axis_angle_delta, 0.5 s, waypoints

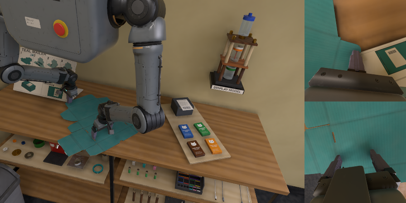R 174 8 18, 13 25 -96, 90 -44 0, 90. L 329 344 26, 6 21 -98, 29 93 22, 0. Base. Camera -538 -465 836, 79 22 -57, 34 -94 10

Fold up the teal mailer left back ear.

right position: -0.5 -0.8 -1.3; rotation: -0.87 0.49 -0.08 1.4
left position: 0.7 1.6 0.1; rotation: 0.79 -0.51 0.34 1.6; gripper: 0.0
base: 0.0 0.0 0.0
